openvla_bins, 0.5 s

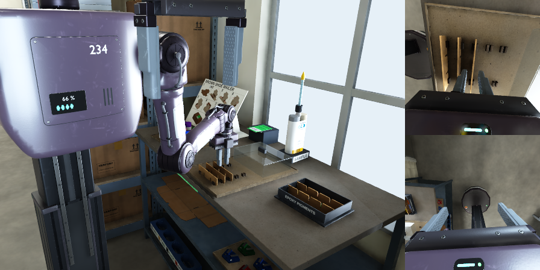R -9 -65 370, -2 94 35, -76 21 -61, 110. L 83 110 1255, -1 94 35, 86 -17 48, 24. Base. Camera 608, 1 -94 -35

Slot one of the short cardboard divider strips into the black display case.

128 128 128 128 128 128 255 128 150 137 128 128 128 0 128 128 128
